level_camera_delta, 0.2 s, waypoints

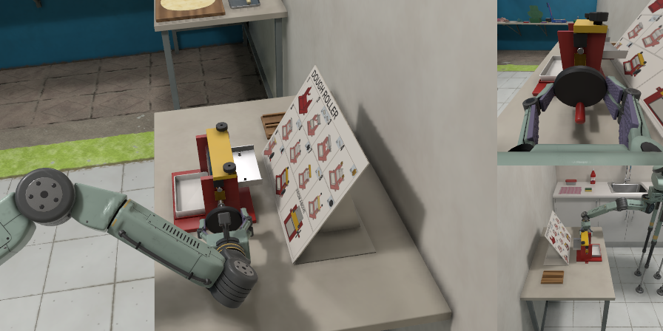R -100 820 835, -14 29 95, 99 0 14, 82. Base. Camera 889, -3 62 78, 100 5 0

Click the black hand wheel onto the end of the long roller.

R500500506500500500491 B500500500
